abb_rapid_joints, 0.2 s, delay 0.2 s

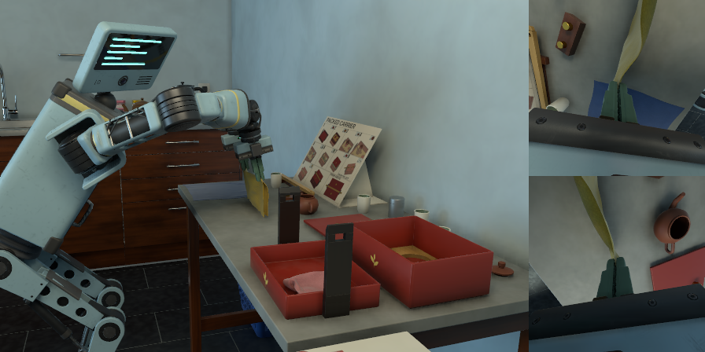R joints -26 141 63 94 103 -74 -40, 597 -232 131, 23 0 -97, 97 0 23, 2. L joints 133 -1 -86 66 85 -93 -23, 596 -52 129, 22 1 -98, -98 0 -22, 2. Torso joints 302. Base. Camera 171 -1700 479, 28 93 -22, 96 -29 1
T_ROB_R: MoveAbsJ [-25.7,141.0,62.8,94.4,102.6,-73.6,-39.9], vmax, fine, tool0;
T_ROB_R: g_MoveTo 2.0;
T_ROB_L: MoveAbsJ [133.0,-0.8,-86.2,66.5,85.4,-92.5,-22.7], vmax, fine, tool0;
T_ROB_L: g_MoveTo 2.0;
Set_torso [302.0];
Set_base [0.0,0.0,0.0];

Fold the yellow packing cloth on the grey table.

T_ROB_R: MoveAbsJ [-24.6,137.4,60.5,104.4,95.8,-68.9,-32.3], vmax, fine, tool0;
T_ROB_R: g_MoveTo 0.2;
T_ROB_L: MoveAbsJ [132.8,2.7,-89.4,78.1,82.5,-88.8,-14.2], vmax, fine, tool0;
T_ROB_L: g_MoveTo 0.8;
Set_base [0.1,-0.2,0.0];
